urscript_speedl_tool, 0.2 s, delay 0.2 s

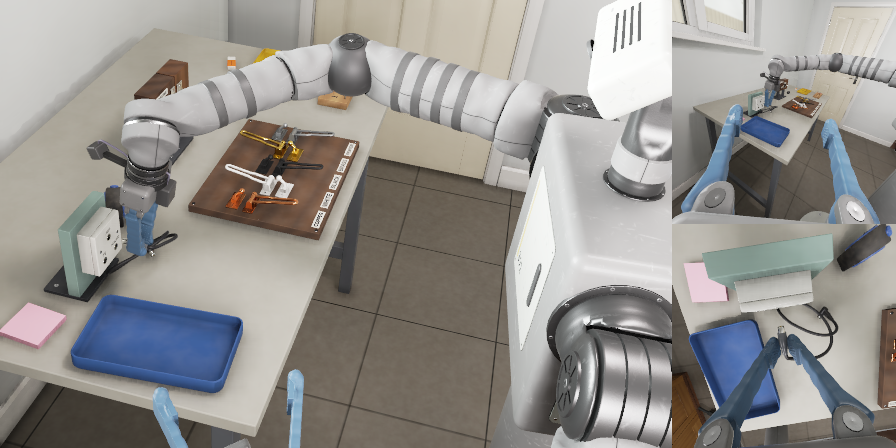R -263 845 1015, -16 98 11, 23 -7 97, 12. L -55 632 519, -25 7 97, 97 1 25, 124. Camera 960, 5 61 79, 100 -9 0

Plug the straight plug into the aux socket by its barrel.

speedl(in_tool([0.023, 0.003, -0.004, 0.00, -0.05, 0.04]), a=5) # right
rq_move(254) # right
speedl(in_tool([0.000, 0.000, 0.000, 0.00, 0.00, 0.00]), a=5) # left
rq_move(0) # left
